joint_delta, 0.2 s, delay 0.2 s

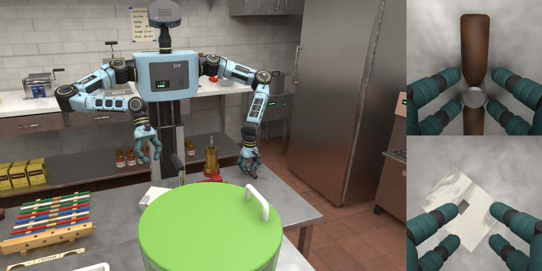R joints 60 61 -78 129 -136 73 -27, 467 -176 206, 50 8 -86, 15 -99 0, 29, tips 18 -23 131, 19 23 131, -19 23 131, -19 -23 131. L joints 59 63 -99 99 -113 58 -43, 396 311 18, 0 0 -100, 5 -100 0, 28, tips 19 24 130, 19 -20 130, -19 -21 129, -19 21 129. Torso joints 773. Base. Camera 1517 -309 733, -87 30 -38, 33 94 -1

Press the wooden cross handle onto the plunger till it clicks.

R500500500500500500500499i500500500m500499500r500500500 L498500499501497497502509t500502501i500496501m500496502r500505502 B500500500
